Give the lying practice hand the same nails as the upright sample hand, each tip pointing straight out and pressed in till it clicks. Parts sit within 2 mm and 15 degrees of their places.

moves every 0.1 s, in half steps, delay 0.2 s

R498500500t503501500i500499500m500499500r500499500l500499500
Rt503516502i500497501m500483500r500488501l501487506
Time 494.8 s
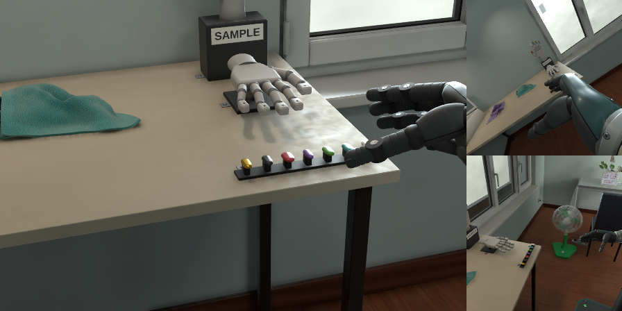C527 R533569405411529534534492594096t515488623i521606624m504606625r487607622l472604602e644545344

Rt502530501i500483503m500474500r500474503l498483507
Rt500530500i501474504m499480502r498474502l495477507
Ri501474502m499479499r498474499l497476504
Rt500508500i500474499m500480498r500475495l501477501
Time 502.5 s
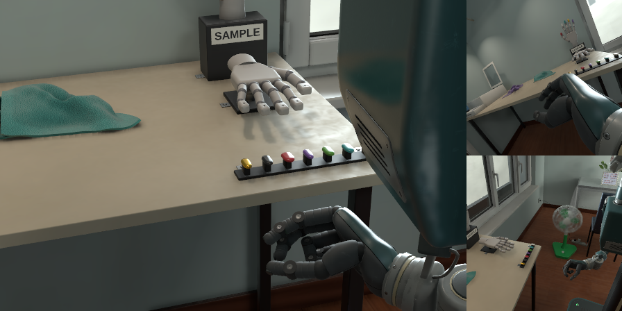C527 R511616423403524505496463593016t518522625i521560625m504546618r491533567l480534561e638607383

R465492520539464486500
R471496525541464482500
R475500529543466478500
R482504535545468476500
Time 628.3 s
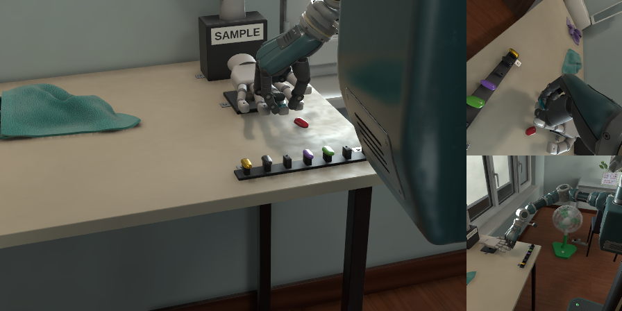C527 R518612524499596526401503483009t516527624i522556625m505545613r491533567l480534560e609540479

R501520490t505506499i500497499m500503506
R501518488t509505499m500497504
Rt511505499i499498499m500492501
Rt512506499i499500500m500490500
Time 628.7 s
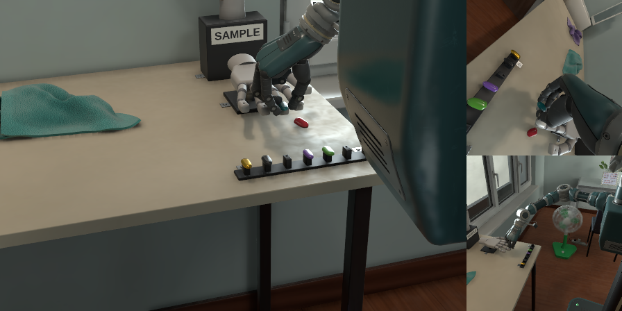C527 R518613523499596526402503483011t513526624i522554625m505549614r491533567l480534560e609540479

Ri500499500m501491500
Rt502505500i500499500m500497503
Rt491497501i500505501m500501506
Rt483495500m499508509
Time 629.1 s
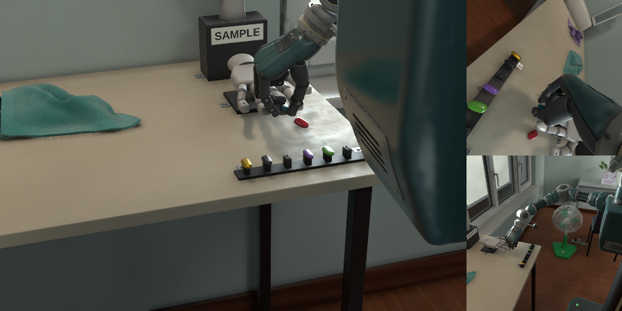C527 R517613522499597526402503482003t526527624i521553624m505538613r491533567l480534560e609540479

Rt477495498m499515512
Rt479497496m500522513
Rt487500497m502522513
Rt505501501m502523513
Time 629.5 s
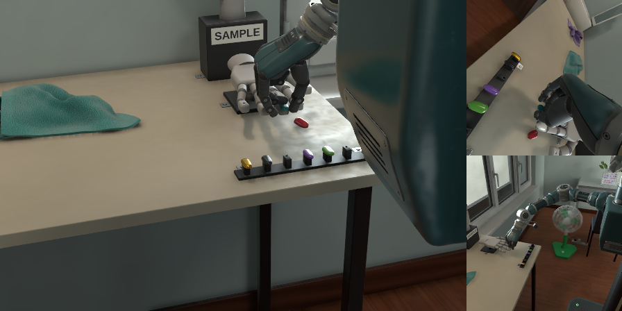C527 R517613521499597526402503483011t512522625i521558625m505537615r491533567l480534560e609540479

Rt522502503m500523512
Rt531507502m496523512
Rt520504501
Rt500501500m494522512
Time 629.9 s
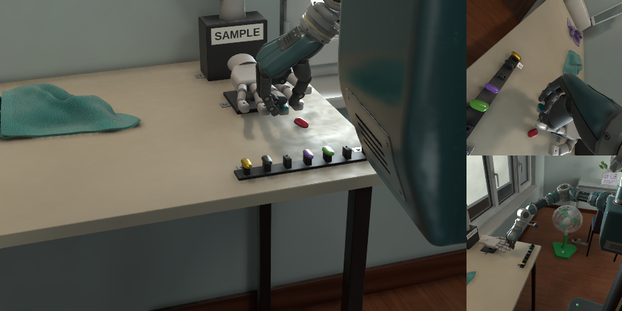C527 R518612522499596526402503483011t510524624i521558625m505541616r491533567l480534560e609540479

Rt490498500m493522511
Rt490498500
Rm496522512
Rm499520512
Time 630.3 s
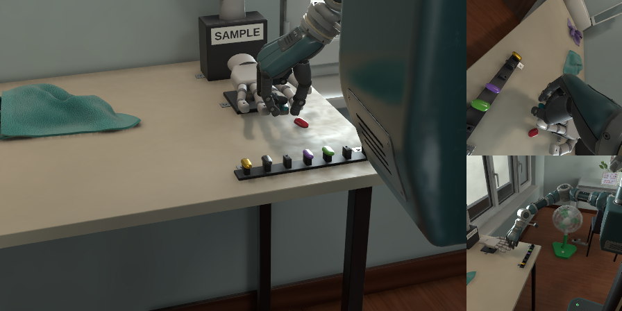C527 R518612521499596526402503483008t523527625i521558625m505541615r491533567l480534560e609540479

R498516498m500519511
R500506498m502518511
R500494496m502516511
R498482496m501513510
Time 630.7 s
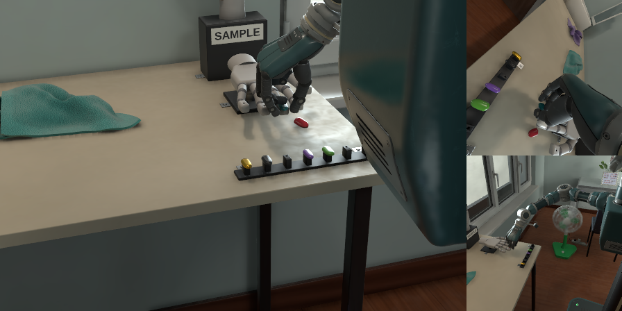C527 R518612522499597526402503483009t518526625i521558625m505542615r491533567l480534560e609540479

R494472492500500500500m499509507e502476500
R489466479504502504500m497499502
R480464459510502507500m498492496
R469482435514504507500m500492494
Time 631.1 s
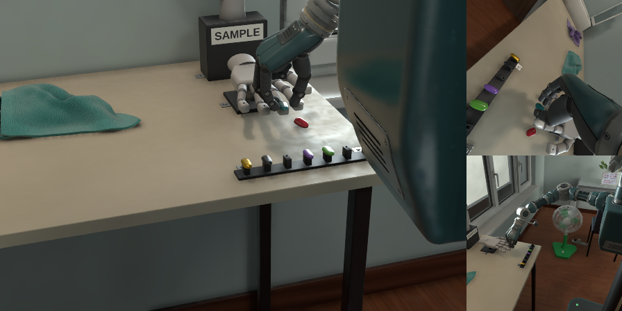C527 R518609521499597525402504483016t518526625i521558625m506555625r491533567l480534560e610537479

R458498420516504509500m501495494
R456514418514502509500
R462526426510502509500e492528502
R467532436510502509500e506580504
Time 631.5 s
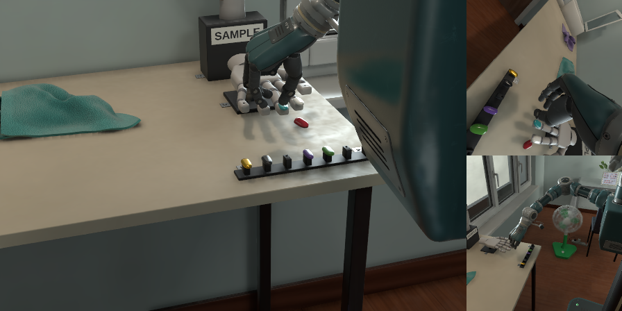C527 R512605509494594535401500485012t518526625i521558625m504547619r491533567l480534560e610527478

R471534445510504507500
R474530455512504507500
R482534467510502505500
R491526482506500506500
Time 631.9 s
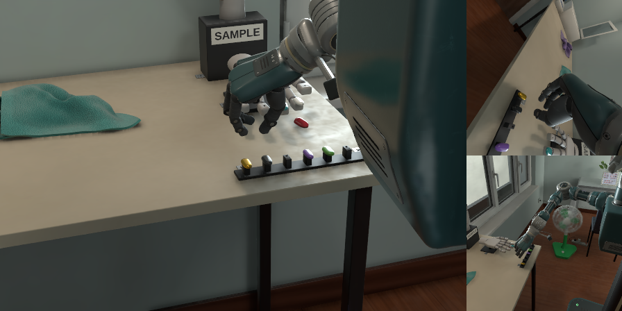C527 R504611496490590542401495486011t518526625i521558625m504546618r491533567l480534560e609539479

R496514494
R498504498
hold
hold
